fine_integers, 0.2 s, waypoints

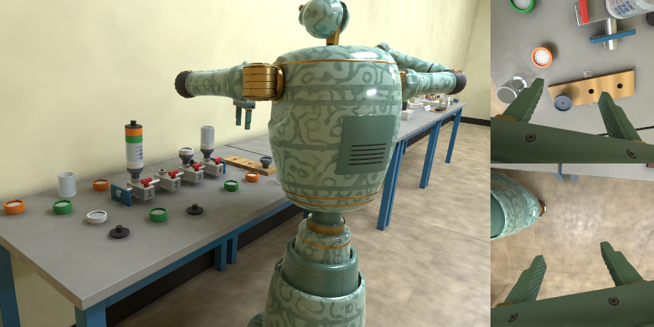R 318 -400 318, 0 0 -100, 74 -68 0, 73. L 470 123 220, -1 1 -100, 100 7 -1, 73. Base. Camera -957 714 542, 88 -38 -30, -38 -92 5
31785,-39974,31794,28748,12646,-71,7313,46995,12285,21976,-21283,-22943,47,7331,0,0,0

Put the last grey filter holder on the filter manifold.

31790,-39976,31793,28760,12651,-60,7313,47307,7139,17529,-22607,-21754,76,7331,5,0,-4
